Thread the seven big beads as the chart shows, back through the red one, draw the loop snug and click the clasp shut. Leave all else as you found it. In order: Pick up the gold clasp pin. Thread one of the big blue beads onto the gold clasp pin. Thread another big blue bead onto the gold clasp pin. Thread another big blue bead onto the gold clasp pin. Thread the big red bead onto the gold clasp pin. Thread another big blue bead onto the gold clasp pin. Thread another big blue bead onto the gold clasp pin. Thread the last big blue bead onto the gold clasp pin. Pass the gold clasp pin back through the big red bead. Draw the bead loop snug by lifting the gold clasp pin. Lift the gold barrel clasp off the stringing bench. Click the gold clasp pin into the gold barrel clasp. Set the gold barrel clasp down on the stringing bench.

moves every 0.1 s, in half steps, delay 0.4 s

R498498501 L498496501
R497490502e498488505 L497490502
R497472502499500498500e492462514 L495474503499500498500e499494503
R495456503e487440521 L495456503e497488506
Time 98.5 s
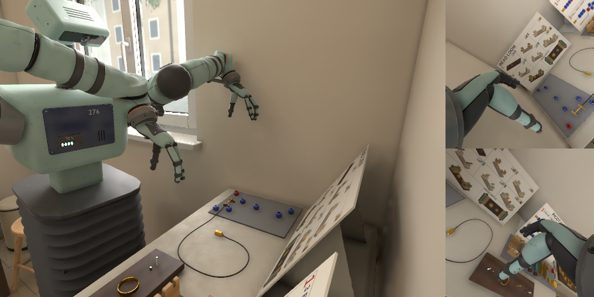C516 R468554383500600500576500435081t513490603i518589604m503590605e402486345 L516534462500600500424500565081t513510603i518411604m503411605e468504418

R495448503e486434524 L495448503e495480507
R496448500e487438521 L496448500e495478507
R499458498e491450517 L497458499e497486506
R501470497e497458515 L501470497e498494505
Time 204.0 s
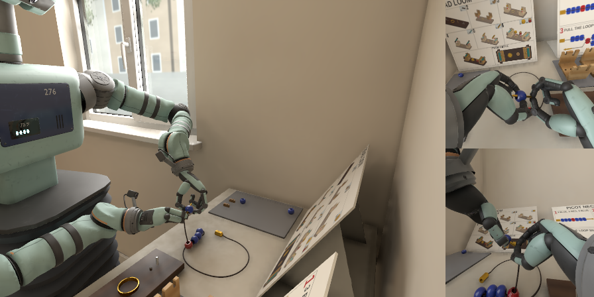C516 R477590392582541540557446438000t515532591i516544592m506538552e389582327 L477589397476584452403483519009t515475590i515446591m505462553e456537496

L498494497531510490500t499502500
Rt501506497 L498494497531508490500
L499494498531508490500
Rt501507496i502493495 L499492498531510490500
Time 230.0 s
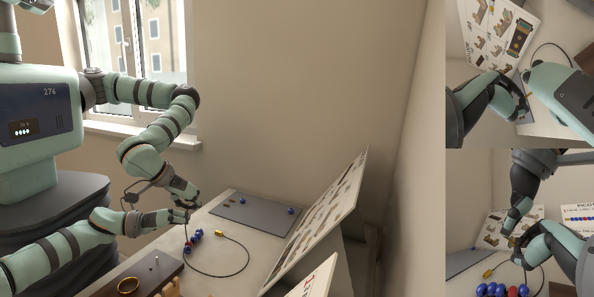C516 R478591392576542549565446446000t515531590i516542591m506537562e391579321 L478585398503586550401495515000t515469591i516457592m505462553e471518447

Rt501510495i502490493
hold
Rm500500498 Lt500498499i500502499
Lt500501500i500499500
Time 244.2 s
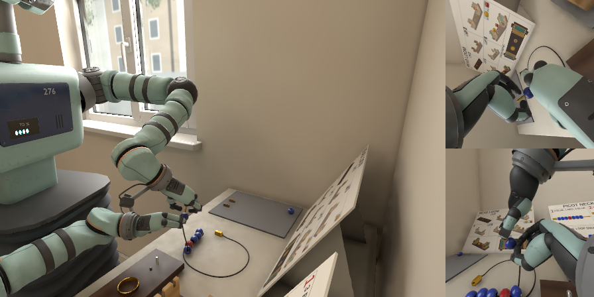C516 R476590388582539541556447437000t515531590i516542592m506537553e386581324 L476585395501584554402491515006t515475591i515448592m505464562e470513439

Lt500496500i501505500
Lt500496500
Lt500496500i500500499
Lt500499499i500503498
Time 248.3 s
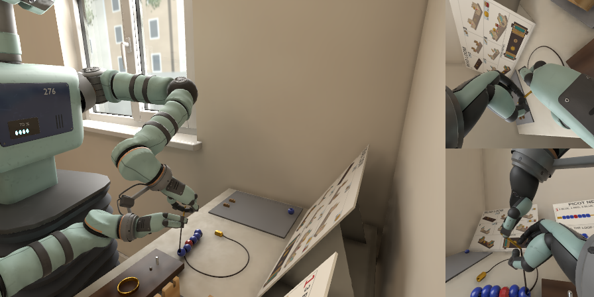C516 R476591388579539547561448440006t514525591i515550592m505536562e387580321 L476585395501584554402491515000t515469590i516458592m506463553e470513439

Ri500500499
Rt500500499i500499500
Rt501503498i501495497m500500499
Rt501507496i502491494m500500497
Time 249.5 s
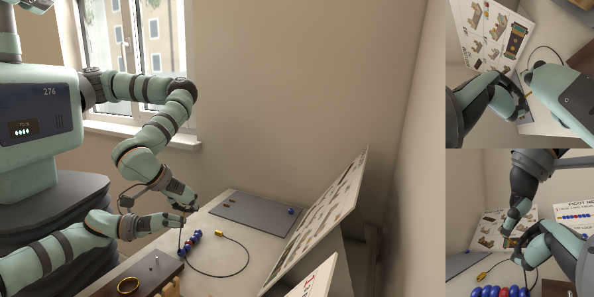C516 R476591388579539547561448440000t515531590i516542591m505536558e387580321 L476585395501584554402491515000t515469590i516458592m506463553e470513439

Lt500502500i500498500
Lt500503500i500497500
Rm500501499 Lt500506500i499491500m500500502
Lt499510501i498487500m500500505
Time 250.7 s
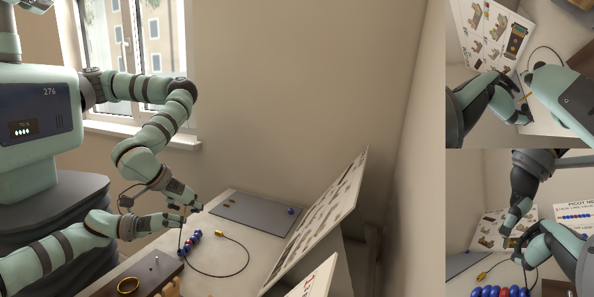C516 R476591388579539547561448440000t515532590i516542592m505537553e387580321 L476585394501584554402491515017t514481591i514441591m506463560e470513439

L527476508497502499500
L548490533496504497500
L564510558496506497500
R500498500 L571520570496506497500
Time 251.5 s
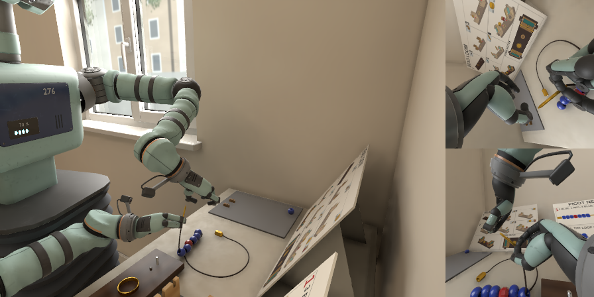C516 R476591388579539547561448440000t515532590i516542592m505537553e387580321 L491585404504586552402493519016t514481590i514441591m506464562e472514455

R499496494500502500500 L570520568496506497500
R499496494500504500500 L570520568496506497500
R499496494 L572520567495506496500
R501496493502502499500 L573520569494508497500
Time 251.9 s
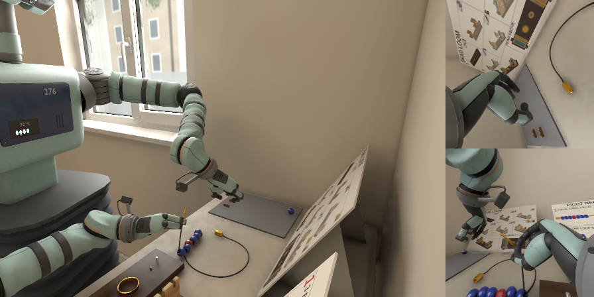C516 R476591387580539545560447440000t515532590i516542592m505537553e386580320 L508590419507587549403494524016t514481590i514441591m506464562e471518471

R501498493502502499500 L570520568495508498500
R499498494499502498500 L571518566496506497500
R499496494499502498500 L572518567495506496500
R499496494500502500500 L571520566494506497500e498512501
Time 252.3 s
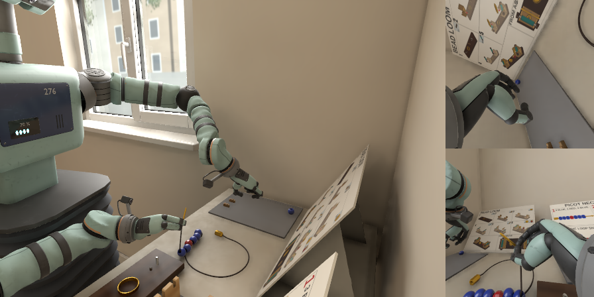C516 R477591385581539544559448438000t515532590i516542592m505537553e386580320 L524596434510589545404496529016t514481590i514441591m506464562e468520481

R499498494500502500500 L570520564495506498500
R499498494500502500500 L564516558496506497500
R499496494500502500500 L555514549496506497500
L532506528
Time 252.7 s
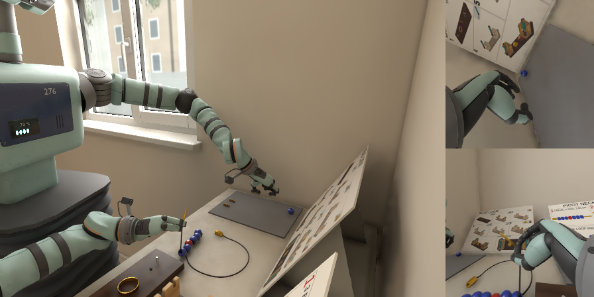C516 R477590384582539542557447437000t515532590i516542592m505537553e385581320 L541601449513590542406498534016t514481590i514441591m506464562e466523484

hold
hold
L495496496
hold
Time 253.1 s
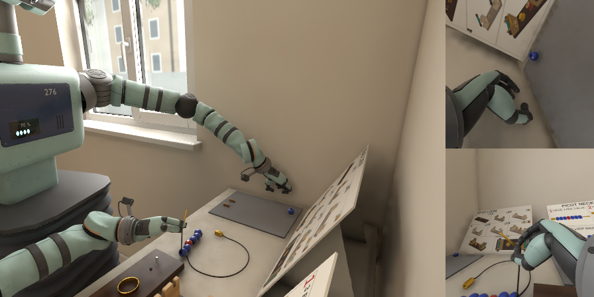C516 R477590383582539541557447437000t515532590i516542592m505537553e385581320 L553604460515591539407500538016t514481590i514441591m506464562e467527480

hold
L498496497
L497494495
L495494496
hold
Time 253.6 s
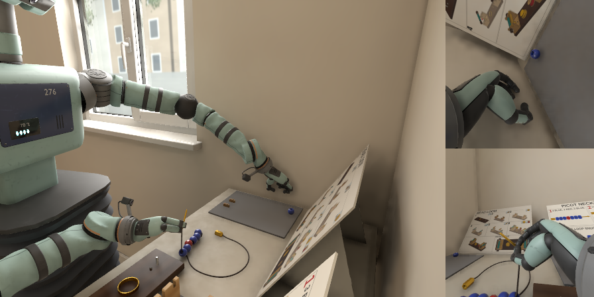C516 R477590383582539541557447437000t515532590i516542592m505537553e385581320 L553604460516591539407500537016t514481590i514441591m506464562e467527480

hold
hold
R497498506 B501499497
R497498515500498500500 B502499493
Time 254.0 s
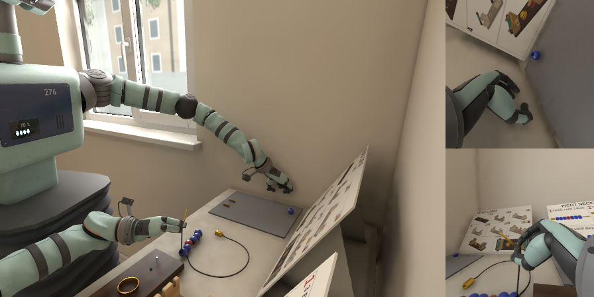C516 R477590383582539541557447437000t515532590i516542592m505537553e385581320 L552604459516591539407500537016t514481590i514441591m506464562e467527480

R497498523500494500500 B503498488
R497498527500492500500 B504497485
R497496531500494500500 B504496482
R496496534502494499500e515498515 B504496481
R495496532502492499500 B504496482
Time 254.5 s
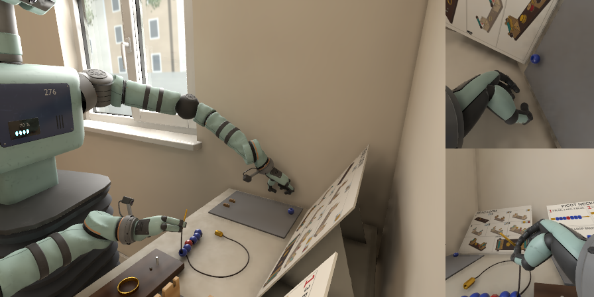C516 R477591384582539541557447437000t515532590i516542592m505537553e385581321 L554604455517591539408500539016t514481590i514441591m506464562e469527477

R495496528500492500500 B504497485
R497498523 B503498488
R497498515500498500500 B502499492
hold
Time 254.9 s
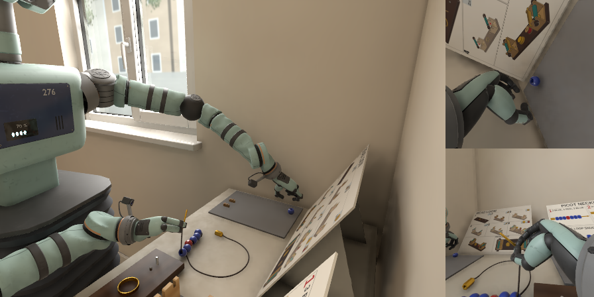C516 R477590383583538541556447436000t515532590i516542592m505537553e384581321 L558604443519591538410500544016t514481590i514441591m506464562e474527469

hold
hold
hold
hold
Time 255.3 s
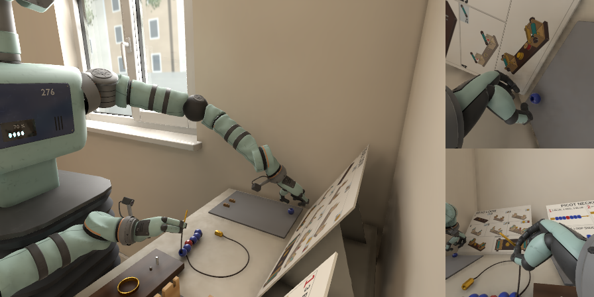C516 R477591383583539541556447436000t515532590i516542592m505537553e384581321 L560604437520591537411500546016t514481590i514441591m506464562e476527466

L496516500t500499500i500501500
L494536501t500498500
L496536500t500495499i501505499m500500499
L496526500t500498500i500502500m499500500
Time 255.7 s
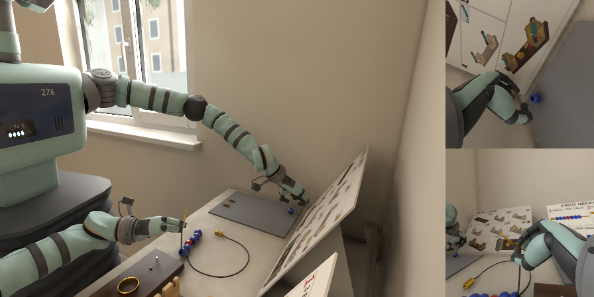C516 R477591383583539541556447436000t515532590i516542592m505537553e384581321 L560604437520591537411500546016t514481590i514441591m506464562e476527466

L496512500t500496499i500504499m500500498
Lt500502501i500498501m500500501
hold
hold
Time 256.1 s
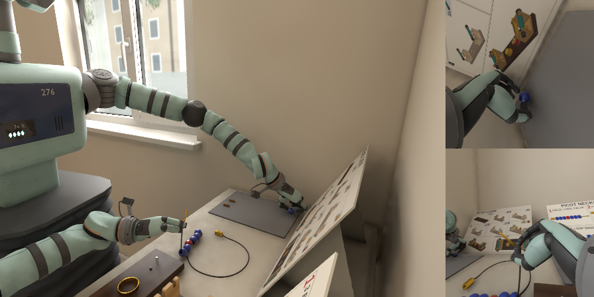C516 R477591383583539541556447436000t515532590i516542592m505537553e384581321 L559612438519591537411500546011t514477590i515444591m505464562e475532463

Lt500501500
Lt501497500i500502501
Lt500495500i500505500
hold
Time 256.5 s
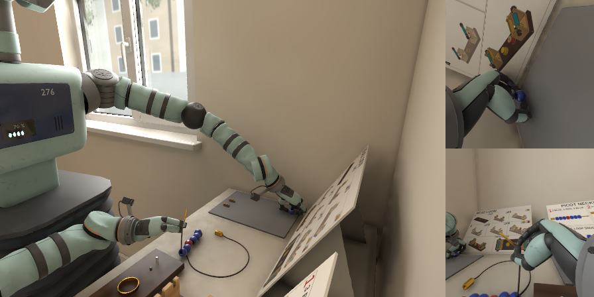C516 R477591383583539541556447436000t515532590i516542592m505537553e384581321 L559613438520591537411500546013t514479591i515443591m505464563e475533463

Lt500499500i500501500
Lt500500499i500502499m500500499
Lt501497498i501505498m500500498
L496492500t501495497i501506497m500500497
L489468497m500500497
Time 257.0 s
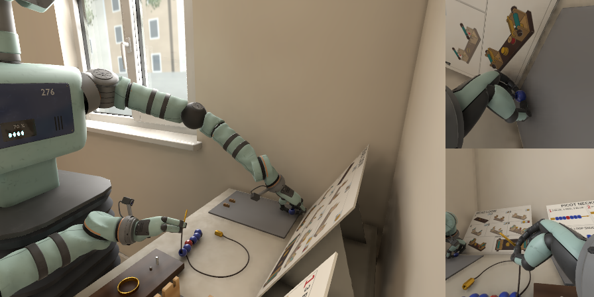C516 R477591383583539541556447436000t515532590i516542592m505537553e384581321 L559613438520591537411500546009t514476591i514445592m505464563e475533463

L478446489497498502500t501494498i501506498m500500497
L451444477489494504500m500500497
L424450467481488506500
L411456460477486508500m500500497e492462551
L410462458478488510500
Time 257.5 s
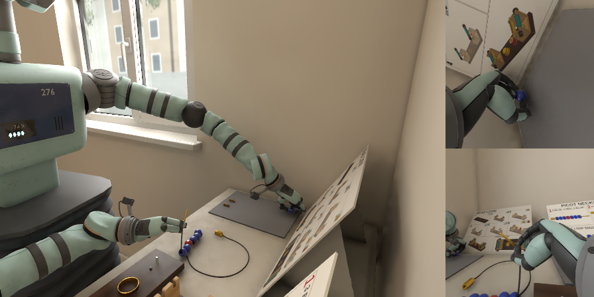C516 R477591383583539541556447436000t515532590i516542592m505537553e384581321 L559610438520591537411500546008t515475590i515446591m505464560e476531465

L410464458478488510500
L409464457478486510500t500495498m500499498
L408466458476486511500
L408466458476488511500
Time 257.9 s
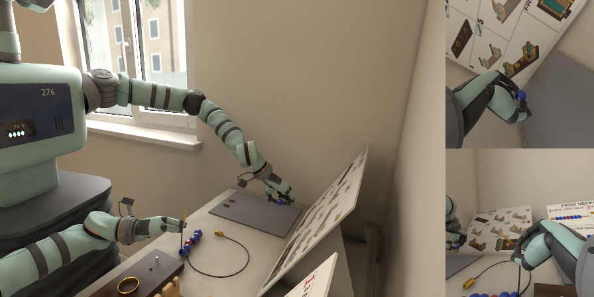C516 R477590383583539541556447436000t515532590i516542592m505537553e384581321 L542599430513596525408502539007t515475590i515447591m505464556e474520480

L410464458478488510500
L410464458478488510500
L408466458478486510500e498488505
L408466458478486510500e501488502
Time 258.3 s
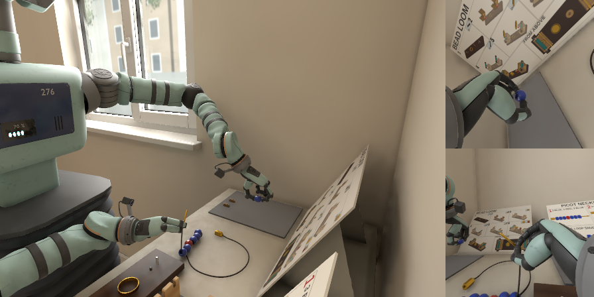C516 R477591383583539541556447436000t515532590i516542592m505537553e384581321 L523592421504599509404502529008t515475590i515447591m505463554e471517487

L409464457478488510500e500498500
L409466457478488510500
L408470455476488511500
L415478454476488511500
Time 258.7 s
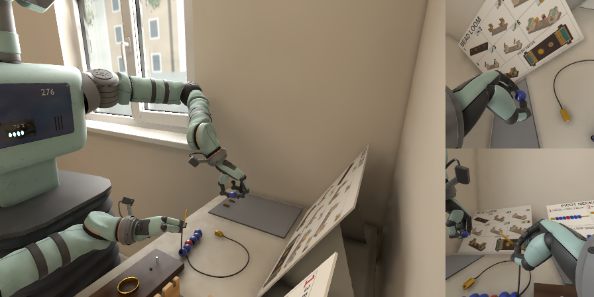C516 R477591383583539541556447436000t515532590i516542592m505537553e384582321 L503585412498600493402500520008t515475590i515447591m505463553e470515489

L440500453480488509500
L466520455483490507500
L484518472
L494504490
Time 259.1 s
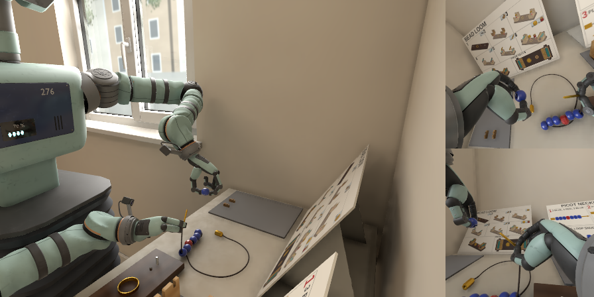C516 R477591383583539541556447436000t515532590i516542592m505537553e384581321 L486579403493597478401496512008t515475590i515447591m505463553e470516488

hold
hold
hold
L497498499
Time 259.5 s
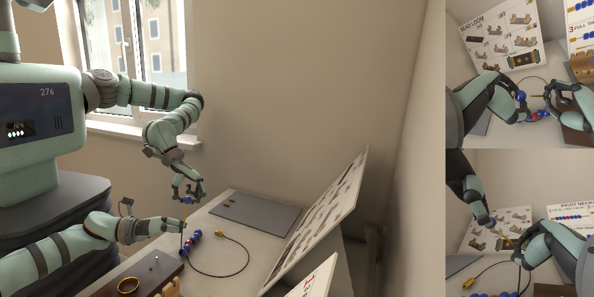C516 R477591383583539541556447436000t515532590i516542592m505537553e384581321 L477581394490594466401492506008t515475590i515447591m505463553e472524482

hold
L498500501
hold
hold
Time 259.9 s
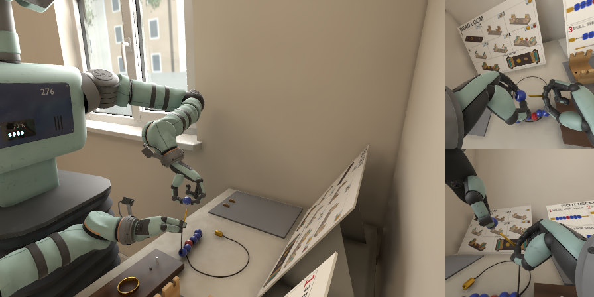C516 R477591383583539541556447436000t515532590i516542592m505537553e384581321 L477581394490593466401492506008t515475590i515447591m505463553e472524482

hold
L501506493497502506500
L504514486493506508500
L502516483496506505500
L495518480
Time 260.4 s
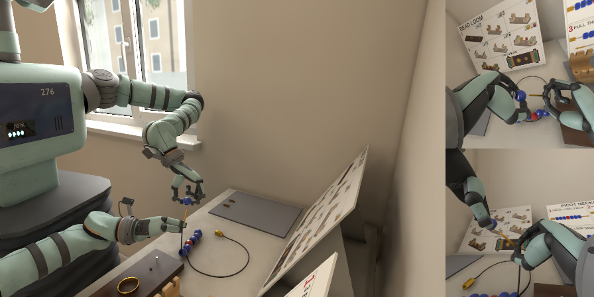C516 R477591383583539541556447436000t515532590i516542592m505537553e384581321 L477582394490594466401492506008t515475590i515447591m505463553e472524482

L491520475e508518473
L492518477
L494510485
hold
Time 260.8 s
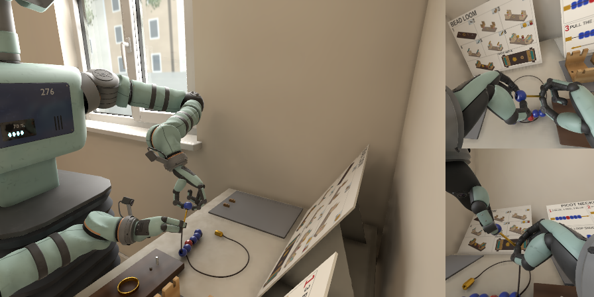C516 R477591383583539541556447436000t515532590i516542592m505537553e384581321 L478585391485592464401488510008t515475590i515447591m505463553e472527481

hold
hold
hold
L497496499503500501500t501496498i501504498
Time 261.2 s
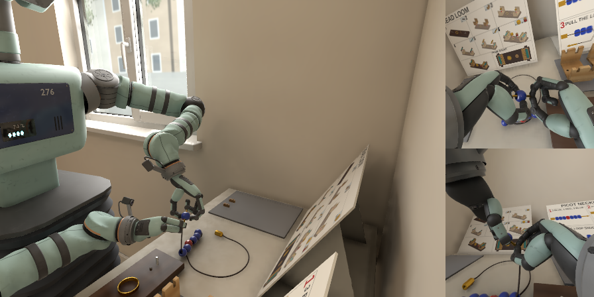C516 R477591383583539541556447436000t515532590i516542592m505537553e384581321 L477589388485592464401488510008t515475590i515447591m505463553e473529477

L497496499508500498500t500499500i500501500
L497496499519504496500t500501500i500499500
Ri502489492m500501499 L498496497528506496500i500499500
L498494497532506496500t500502500i500499500
L498494497533506493500t500503500i500498499
